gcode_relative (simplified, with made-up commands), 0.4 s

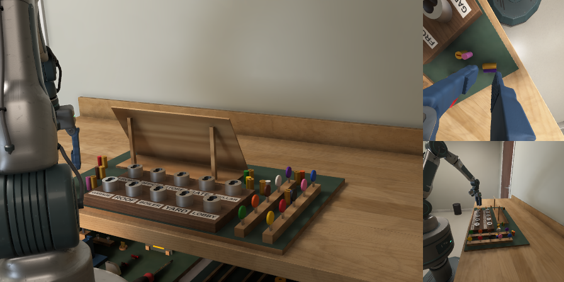R 269 453 63, 8 1 -100, -85 52 -6, 31. Camera -228 -723 498, 61 74 -30, 76 -65 -5

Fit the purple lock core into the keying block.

G91 G1 X2.0 Y0.3 Z2.3 A2.2 B-8.3 C-13.8 S31.5
